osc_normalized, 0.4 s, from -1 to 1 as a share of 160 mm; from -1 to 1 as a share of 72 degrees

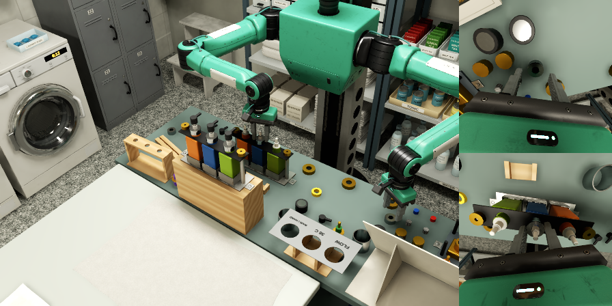R 532 33 145, 0 1 -100, 32 -95 0, 35. L 498 521 48, 1 0 -100, -50 -87 0, 52. Base. Camera 1535 810 1162, -56 -52 -65, -64 77 -7

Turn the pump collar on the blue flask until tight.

[0.004, 0.001, -0.001, -0.002, -0.001, -0.383, 0.47, 0.000, 0.000, 0.000, 0.000, 0.000, 0.000, 0.05, 0.000, 0.000, 0.000]
